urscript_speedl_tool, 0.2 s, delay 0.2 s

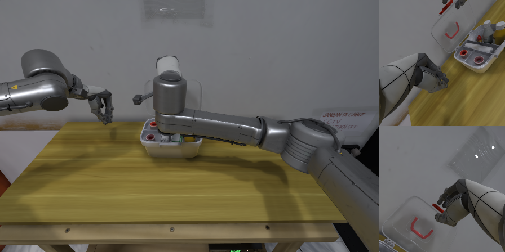R -74 259 610, 0 68 73, -12 -73 68, 25, tips 15 30 134, 25 71 135, 6 71 135, -11 43 71. L -284 363 519, 0 100 0, -36 0 -93, 0, tips 18 -45 135, 26 -55 136, 6 -55 135, -11 -44 66. Base. Head 5 37. Camera 1275, 0 60 80, 100 0 0

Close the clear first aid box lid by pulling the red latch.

speedl(in_tool([-0.016, 0.030, -0.014, -0.18, 0.00, 0.15]), a=5) # right
rq_move(194) # right
set_thumb([0.000, 0.000, 0.000]) # right
set_index([0.000, 0.000, 0.000]) # right
set_middle([0.000, 0.000, 0.000]) # right
set_ring([0.000, 0.000, 0.000]) # right
speedl(in_tool([0.000, 0.000, 0.000, 0.00, 0.00, 0.00]), a=5) # left
rq_move(255) # left
set_thumb([0.000, 0.000, 0.000]) # left
set_index([0.000, 0.000, 0.000]) # left
set_middle([0.000, 0.000, 0.000]) # left
set_ring([0.000, 0.000, 0.000]) # left
set_base([0.000, 0.000, 0.00])
set_head([0.00, 0.00])
